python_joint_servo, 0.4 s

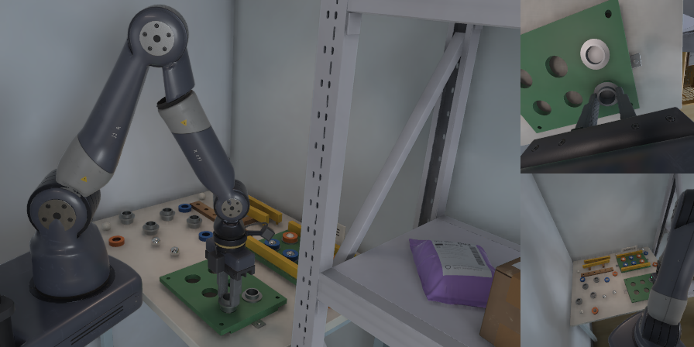R joints 53 35 117 0 28 -34, 252 -252 851, 0 0 -100, -31 -95 0, 31. Torso joints 515. Base. Camera -501 -753 1481, 81 47 -36, 52 -85 5
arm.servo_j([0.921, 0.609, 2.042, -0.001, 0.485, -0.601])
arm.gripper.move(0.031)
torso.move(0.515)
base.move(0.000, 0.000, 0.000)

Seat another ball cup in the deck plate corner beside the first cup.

arm.servo_j([0.923, 0.654, 2.041, -0.001, 0.441, -0.604])
arm.gripper.move(0.000)
